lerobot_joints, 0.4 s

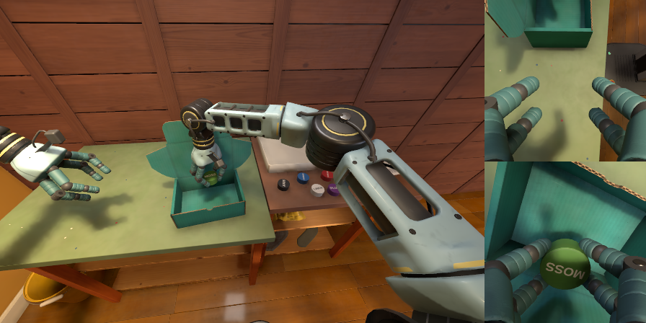R joints 105 6 -104 65 -71 86 121, 530 2 119, -1 -1 -100, -42 91 0, 25, tips 19 -20 131, 19 21 131, -19 21 131, -19 -21 130. L joints 87 65 -69 83 -60 95 -156, 499 292 197, 0 -58 -82, -100 0 0, 51, tips 19 34 131, 19 -34 131, -19 -34 131, -19 34 131. Torso joints 620. Base. Head -13 40. Camera 137 -16 510, 74 -17 -65, -22 -97 0
{"right_j1.pos": 105.3, "right_j2.pos": 5.9, "right_j3.pos": -103.9, "right_j4.pos": 64.8, "right_j5.pos": -70.9, "right_j6.pos": 86.0, "right_j7.pos": 121.5, "right_grip.pos": 23, "right_thumb_x.pos": 19.1, "right_thumb_y.pos": -20.5, "right_thumb_z.pos": 130.5, "right_index_x.pos": 18.6, "right_index_y.pos": 21.1, "right_index_z.pos": 130.6, "right_middle_x.pos": -18.6, "right_middle_y.pos": 20.6, "right_middle_z.pos": 130.5, "right_ring_x.pos": -18.6, "right_ring_y.pos": -20.6, "right_ring_z.pos": 130.4, "left_j1.pos": 86.9, "left_j2.pos": 65.3, "left_j3.pos": -69.5, "left_j4.pos": 82.9, "left_j5.pos": -60.2, "left_j6.pos": 94.8, "left_j7.pos": -156.3, "left_grip.pos": 46, "left_thumb_x.pos": 18.6, "left_thumb_y.pos": 34.2, "left_thumb_z.pos": 131.2, "left_index_x.pos": 18.6, "left_index_y.pos": -33.5, "left_index_z.pos": 131.3, "left_middle_x.pos": -18.6, "left_middle_y.pos": -33.5, "left_middle_z.pos": 131.3, "left_ring_x.pos": -18.6, "left_ring_y.pos": 34.2, "left_ring_z.pos": 131.1, "t1.pos": 620.0, "forward.pos": 0.0, "left.pos": 0.0, "turn_left.pos": 0.0, "pan.pos": -12.8, "tilt.pos": 40.1}

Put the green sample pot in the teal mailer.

{"right_j1.pos": 104.2, "right_j2.pos": 4.5, "right_j3.pos": -104.2, "right_j4.pos": 63.6, "right_j5.pos": -71.6, "right_j6.pos": 84.8, "right_j7.pos": 121.3, "right_grip.pos": 9, "right_thumb_x.pos": 17.5, "right_thumb_y.pos": -11.5, "right_thumb_z.pos": 128.3, "right_index_x.pos": 21.6, "right_index_y.pos": 6.1, "right_index_z.pos": 125.6, "right_middle_x.pos": -15.6, "right_middle_y.pos": 6.6, "right_middle_z.pos": 125.5, "right_ring_x.pos": -15.6, "right_ring_y.pos": -5.6, "right_ring_z.pos": 125.4, "left_j1.pos": 86.9, "left_j2.pos": 65.3, "left_j3.pos": -69.5, "left_j4.pos": 82.9, "left_j5.pos": -60.1, "left_j6.pos": 94.8, "left_j7.pos": -156.4, "left_grip.pos": 46, "left_thumb_x.pos": 18.6, "left_thumb_y.pos": 34.1, "left_thumb_z.pos": 131.4, "left_index_x.pos": 18.6, "left_index_y.pos": -34.2, "left_index_z.pos": 131.5, "left_middle_x.pos": -18.6, "left_middle_y.pos": -34.2, "left_middle_z.pos": 131.5, "left_ring_x.pos": -18.6, "left_ring_y.pos": 34.1, "left_ring_z.pos": 131.5, "t1.pos": 620.1, "forward.pos": 0.0, "left.pos": 0.0, "turn_left.pos": 0.0, "pan.pos": -12.8, "tilt.pos": 40.1}
